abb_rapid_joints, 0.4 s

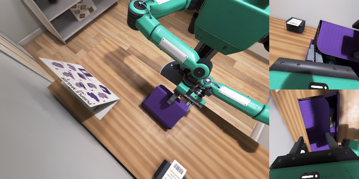R joints 99 17 -95 104 -111 87 3, 597 14 1014, 47 -4 -88, -88 7 -47, 70. L joints 77 36 -106 125 -6 -89 106, 599 107 943, 96 -1 -27, 1 -100 6, 2. Torso joints 608. Base. Camera 864 -19 1628, -26 -23 -94, -65 76 -1
T_ROB_R: MoveAbsJ [98.8,16.6,-95.0,104.1,-110.7,86.9,3.4], vmax, fine, tool0;
T_ROB_R: g_MoveTo 69.7;
T_ROB_L: MoveAbsJ [77.2,35.8,-105.6,125.0,-6.5,-89.2,106.1], vmax, fine, tool0;
T_ROB_L: g_MoveTo 2.2;
Set_torso [608.2];
Set_base [0.0,0.0,0.0];

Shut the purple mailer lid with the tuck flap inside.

T_ROB_R: MoveAbsJ [100.3,16.8,-93.8,105.3,-109.0,88.6,3.8], vmax, fine, tool0;
T_ROB_R: g_MoveTo 69.9;
T_ROB_L: MoveAbsJ [77.2,35.8,-105.5,125.1,-6.3,-89.3,106.1], vmax, fine, tool0;
T_ROB_L: g_MoveTo 0.0;
